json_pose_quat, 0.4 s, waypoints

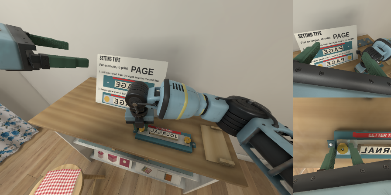R 465 32 859, 2 -2 -100, 1 -100 2, 35. L 482 206 1190, 74 -56 -36, -65 -75 -17, 110. Base. Camera 214 2 1271, 75 2 -66, 2 -100 0
{"right": {"position": [0.465, 0.032, 0.859], "rotation": [0.010, 1.000, 0.004, 0.010], "gripper": 0.035}, "left": {"position": [0.482, 0.206, 1.190], "rotation": [0.131, 0.756, -0.332, 0.548], "gripper": 0.110}, "base": [0.000, 0.000, 0.000]}

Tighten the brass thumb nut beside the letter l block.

{"right": {"position": [0.465, 0.031, 0.859], "rotation": [0.013, 0.902, 0.431, 0.005]}, "left": {"position": [0.482, 0.205, 1.190]}}
